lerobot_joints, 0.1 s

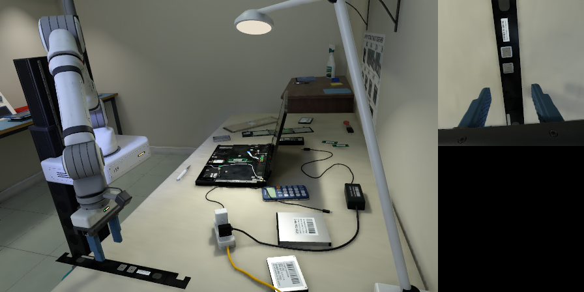R joints 45 42 97 1 41 -50, 464 -399 65, 1 1 -100, 7 -100 -1, 54. Torso joints 454. Base. Camera 962 -798 505, -39 85 -35, 92 39 -9
{"j1.pos": 44.9, "j2.pos": 42.4, "j3.pos": 96.9, "j4.pos": 0.9, "j5.pos": 40.7, "j6.pos": -49.8, "grip.pos": 49, "t1.pos": 454.2, "forward.pos": 0.0, "left.pos": 0.0, "turn_left.pos": 0.0}

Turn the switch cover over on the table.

{"j1.pos": 47.5, "j2.pos": 39.6, "j3.pos": 98.2, "j4.pos": 7.5, "j5.pos": 42.4, "j6.pos": -54.3, "grip.pos": 26, "t1.pos": 454.3, "forward.pos": 0.1, "left.pos": 0.0, "turn_left.pos": 0.0}
